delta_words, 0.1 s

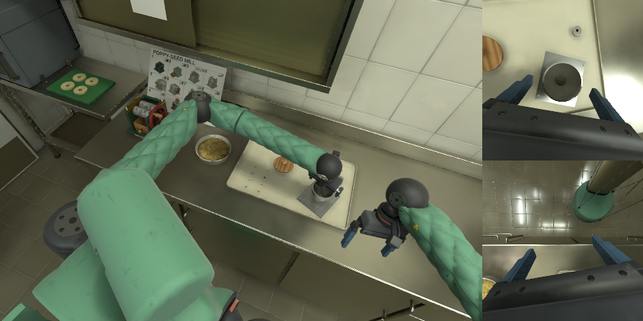R 390 731 273, -15 96 -25, -98 -12 16, 110. L 378 883 581, 27 93 26, 72 -1 -69, 110. Base. Camera 999, 4 79 62, 100 -5 0

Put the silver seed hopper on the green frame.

R right 0 tipaway 0 L right 8 down 5 away 1 tipaway 1 cw 1 B500500500
